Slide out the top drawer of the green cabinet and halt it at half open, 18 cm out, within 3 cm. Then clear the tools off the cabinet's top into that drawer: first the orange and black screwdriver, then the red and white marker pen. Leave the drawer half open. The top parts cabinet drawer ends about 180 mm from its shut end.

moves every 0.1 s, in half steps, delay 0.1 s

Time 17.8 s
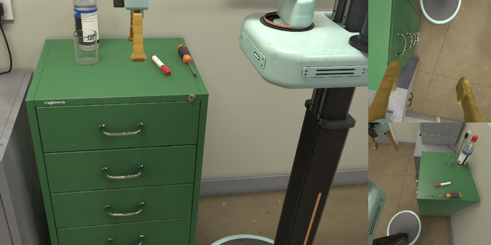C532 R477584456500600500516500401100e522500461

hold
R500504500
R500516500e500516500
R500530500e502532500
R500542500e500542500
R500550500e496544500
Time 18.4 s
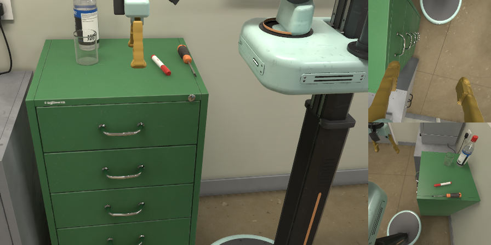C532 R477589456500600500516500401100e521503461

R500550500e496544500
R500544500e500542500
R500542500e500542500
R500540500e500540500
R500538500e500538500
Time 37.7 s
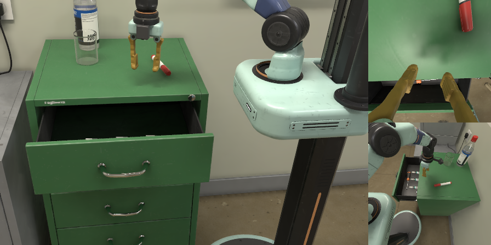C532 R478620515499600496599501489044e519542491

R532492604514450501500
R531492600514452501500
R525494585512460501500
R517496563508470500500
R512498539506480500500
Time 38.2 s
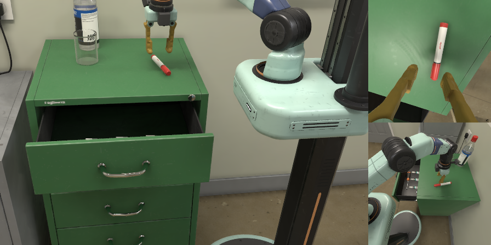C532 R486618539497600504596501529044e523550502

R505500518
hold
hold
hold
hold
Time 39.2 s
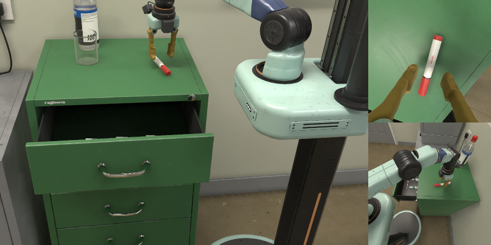C532 R487625547497600507591500541044e522557505

R498536504500500500500
R498518502
hold
hold
hold
R500500500500500500460
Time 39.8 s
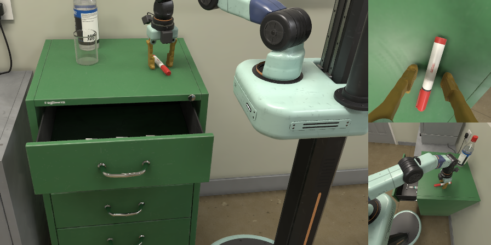C532 R487633548497600506592500540044e522565506

R500500500500500500460
R500500500500500500460
hold
R500500500500500500476
hold
R500492500
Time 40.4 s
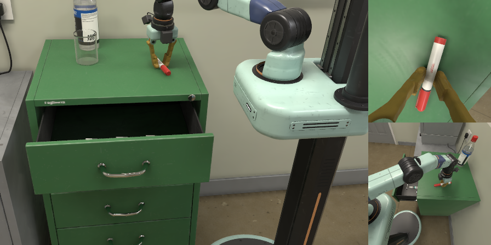C532 R487633548497600506592500540015e522565506

R500480498
R497464490
R495452480
R495452476
R497462478
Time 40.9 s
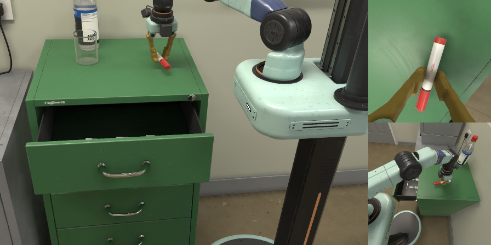C532 R486628546497600507592500540015e522558505

R497478484
hold
R500498498
R500500500
hold
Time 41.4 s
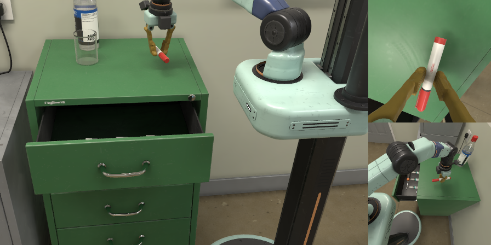C532 R485621542497600506592500540015e522552503

R502500492502500498500
R503500476508498496500
R505500452514494493500
R510500425521490489500
R511500409525488485500
R513500399527488483500
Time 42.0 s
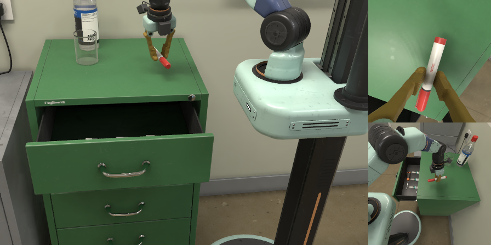C532 R486621533501598517590491543015e522541494

R514502395527488483500
R516504395527488483500
R516508397525488483500
R516514397523488483500
R519530403517490483500
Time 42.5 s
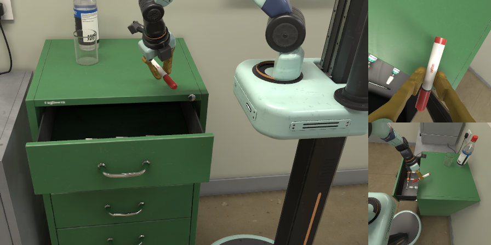C532 R490621505511589544581466548015e519533473

R521550411507494484500
R524570429495498488500
R525588453482502493500
R525602475472506496500
R523608489466508498500
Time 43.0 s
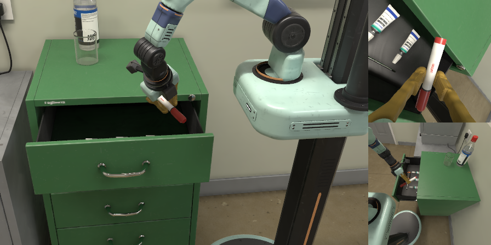C532 R496636484518585549574455551015e511543459

R524604495468506500500
R524600501476504501500
R522588503484504503500
R518566505
R514546505
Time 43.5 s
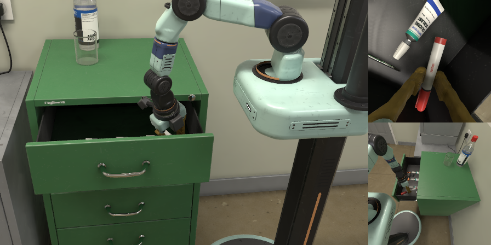C532 R502664483522594526576467556015e504560467

R510532505
R506520504500500500500
hold
hold
hold
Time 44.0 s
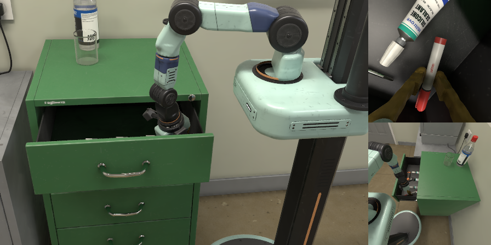C532 R504672484521594525576468556015e503567468

R500500500
R500500500500500500513
hold
hold
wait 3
R498494500
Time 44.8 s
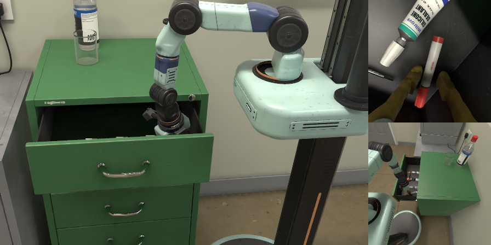C532 R504672484521594525576468556028e503567468

R494480498
R488460495
R481438491
R477420491502500504500
R478408495504500508500
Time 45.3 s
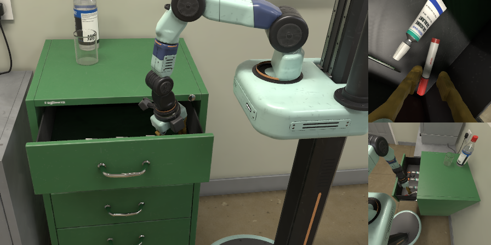C532 R501661482521595525577468556028e504559467

R480404499507500512500
R480404503509500512500
R480404503509500514500
R478404503509502514500
R480406503509502514500
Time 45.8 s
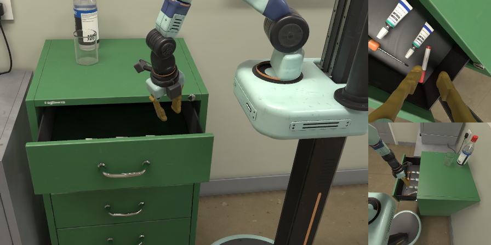C532 R495635482508595531580475555028e514537465

R480410501509500514500
R482424501509500512500
R486444501506500508500
R492466500504500504500
R496486500
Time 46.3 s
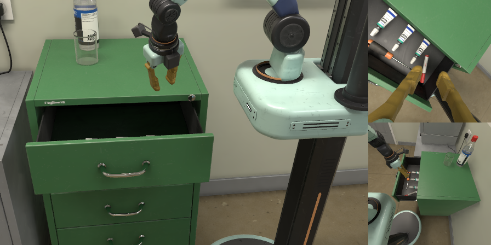C532 R491615482498593537582480553028e527525463

hold
hold
hold
R500500502500500500540
R500500502500500500540
R500500500500500500540
